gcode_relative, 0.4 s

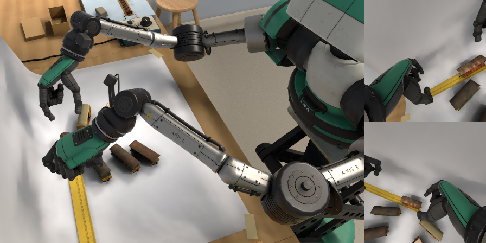R 722 -191 107, -1 44 -90, 100 1 0, 31, tips 15 15 125, 15 78 126, 6 44 74, -10 40 66, -22 39 60. L 723 -4 106, 19 -2 -98, -98 1 -19, 25, tips 16 -19 106, 17 -75 108, 6 -43 74, -10 -41 63, -21 -39 57. Camera 669 494 723, -25 -65 -72, -94 35 1

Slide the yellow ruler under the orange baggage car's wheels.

T1 G91 G1 X-2.3 Y-3.9 Z5.1 A0.0 B0.0 C0.0 S30.5
T2 G91 G1 X-2.6 Y2.9 Z4.9 A-0.2 B-1.4 C0.1 S25.2
T2 M100 (middle) 0.0 0.3 1.3
T2 M100 (ring) 0.0 1.1 1.6
